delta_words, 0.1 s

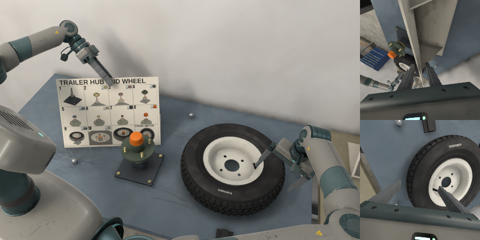R 344 949 641, -21 97 16, -77 -26 58, 128. L -281 838 1026, 63 68 -37, -5 51 86, 37. Base. Camera 1086, 0 72 69, 100 -1 0

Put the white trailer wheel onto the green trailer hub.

R up 1 L up 1 tipaway 0 B500500500
